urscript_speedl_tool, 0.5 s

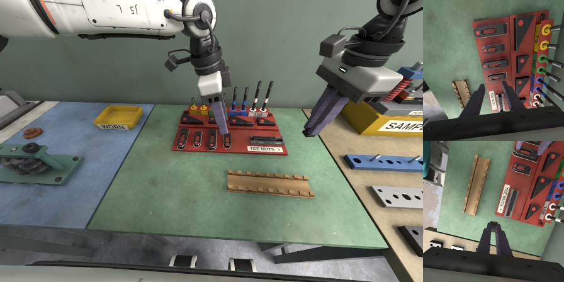R 274 260 283, 0 100 0, -6 0 100, 12. L 37 288 334, 25 97 0, 5 -1 100, 50. Base. Head 3 48. Camera 393, 0 74 67, 100 0 0

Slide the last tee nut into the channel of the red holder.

speedl(in_tool([0.232, 0.113, 0.003, 0.00, 0.00, 0.18]), a=5) # right
rq_move(254) # right
speedl(in_tool([0.233, -0.040, -0.125, 0.00, 0.00, 0.00]), a=5) # left
rq_move(135) # left
set_base([0.000, 0.000, 0.000])
set_head([0.00, 0.00])
